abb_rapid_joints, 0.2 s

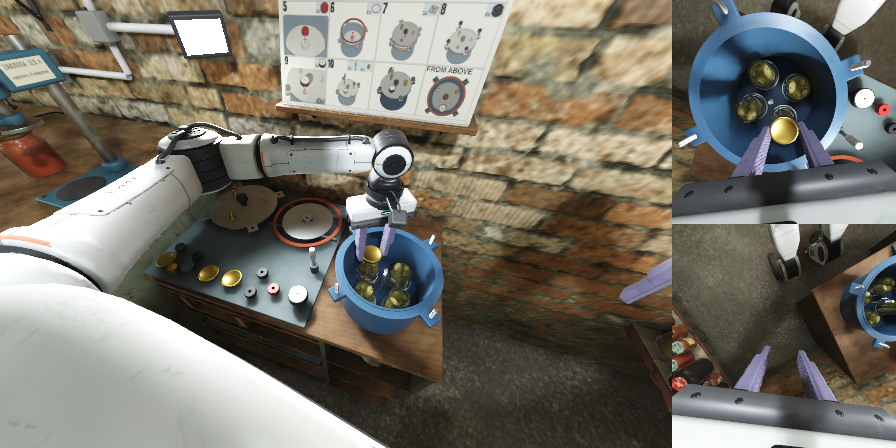R joints 111 60 -93 107 -75 102 -101, 422 -292 287, 0 0 -100, 51 86 0, 50. L joints 82 26 -86 92 83 -91 104, 479 93 125, 0 0 -100, -63 78 0, 51. Torso joints 314. Base. Head 25 46. Camera 143 34 564, 63 29 -72, 42 -91 0
T_ROB_R: MoveAbsJ [111.2,59.5,-92.8,107.0,-75.2,101.6,-100.8], vmax, fine, tool0;
T_ROB_R: g_MoveTo 49.8;
T_ROB_L: MoveAbsJ [82.1,25.8,-85.7,91.5,82.9,-91.0,104.3], vmax, fine, tool0;
T_ROB_L: g_MoveTo 50.9;
Set_torso [314.0];
Set_base [0.0,0.0,0.0];
Set_head [25.0,46.1];

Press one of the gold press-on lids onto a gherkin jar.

T_ROB_R: MoveAbsJ [111.2,59.5,-92.9,107.0,-75.2,101.5,-100.8], vmax, fine, tool0;
T_ROB_L: MoveAbsJ [80.6,26.0,-86.2,91.5,81.5,-89.5,104.3], vmax, fine, tool0;
T_ROB_L: g_MoveTo 38.0;
Set_base [-0.1,0.0,0.0];
